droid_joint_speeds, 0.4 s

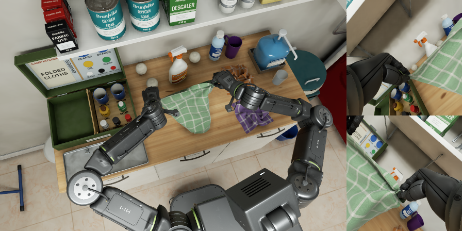R joints 72 49 -59 122 39 -67 52, 562 -108 1203, 44 16 -88, 83 30 47, 0, tips 12 31 105, 19 43 106, 1 44 107, -11 38 102, -23 40 92. L joints 123 48 -114 116 60 -57 73, 563 146 1202, 25 -3 -97, -96 13 -26, 0, tips 13 -35 104, 18 -44 106, 3 -34 103, -10 -38 102, -23 -40 92. Torso joints 807. Base. Camera 141 207 2077, 35 -12 -93, -29 -96 1

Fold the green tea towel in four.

[0.15, -0.07, 0.03, -0.02, 0.11, -0.21, 0.02, 1.00, 0.000, 0.000, 0.000, 0.000, 0.000, 0.000, 0.000, 0.000, 0.000, 0.000, 0.000, 0.000, 0.000, 0.000, 0.000, 0.09, 0.01, 0.05, 0.00, 0.10, -0.04, -0.07, 0.99, 0.000, 0.000, 0.000, 0.000, 0.000, 0.000, 0.000, 0.000, 0.000, 0.000, 0.000, 0.000, 0.000, 0.000, 0.000, 0.000, 0.000, 0.000, 0.000]
